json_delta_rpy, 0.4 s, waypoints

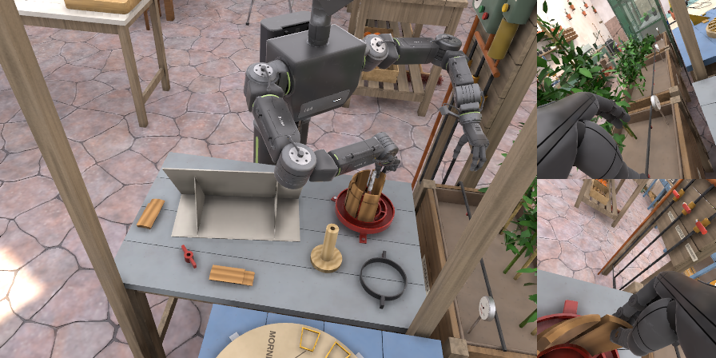R 342 98 913, -1 -3 -100, -34 94 -2, 3, tips 13 28 104, 21 42 105, 5 44 104, -9 36 47, -18 35 43. L 501 274 1016, 17 -24 -96, -96 19 -22, 69, tips 13 1 105, 20 -80 106, 6 -80 105, -9 -34 55, -18 -33 50. Base. Camera 1001 -757 1837, -61 39 -69, 51 86 3

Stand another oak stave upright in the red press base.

{"right": {"position": {"x": -0.7, "y": -1.1, "z": -4.0}, "rotation": {"roll": 0.1, "pitch": 0.0, "yaw": 0.0}, "grip": 0.01, "thumb": {"thumb_x": -0.1, "thumb_y": -1.2, "thumb_z": 0.0}, "index": {"index_x": -0.1, "index_y": 1.0, "index_z": 0.0}, "middle": {"middle_x": 0.4, "middle_y": 0.9, "middle_z": 0.0}, "ring": {"ring_x": -0.1, "ring_y": 0.3, "ring_z": -0.1}, "little": {"little_x": 0.6, "little_y": -1.0, "little_z": -0.1}}, "left": {"position": {"x": 0.1, "y": -0.1, "z": -0.3}, "rotation": {"roll": -0.1, "pitch": -0.1, "yaw": 0.0}, "thumb": {"thumb_x": 0.0, "thumb_y": 0.4, "thumb_z": -0.4}, "index": {"index_x": 0.0, "index_y": 0.0, "index_z": -0.5}, "middle": {"middle_x": -0.1, "middle_y": -0.3, "middle_z": -0.4}, "ring": {"ring_x": 0.0, "ring_y": -0.1, "ring_z": -0.3}, "little": {"little_x": 0.3, "little_y": -0.1, "little_z": 0.0}}, "base": {"forward": -0.3, "left": -0.3, "turn_left": 0.0}}
